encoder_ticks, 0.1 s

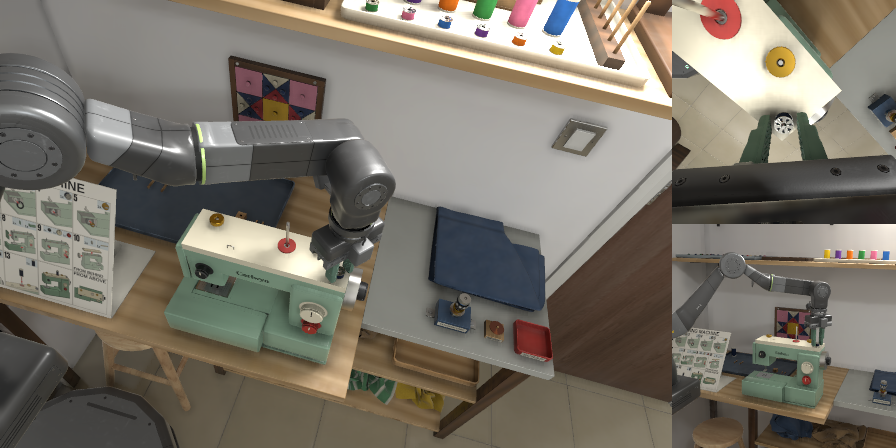R joints 56 52 45 0 83 74, 379 -587 289, 0 0 -100, 77 -64 0, 27. Torso joints 525. Base. Camera -25 -602 892, 64 6 -77, 23 -96 12
2684,2643,2557,2048,2988,2890,27,525,0,0,2048

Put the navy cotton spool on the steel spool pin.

2683,2639,2548,2048,3001,2891,34,525,0,0,2048
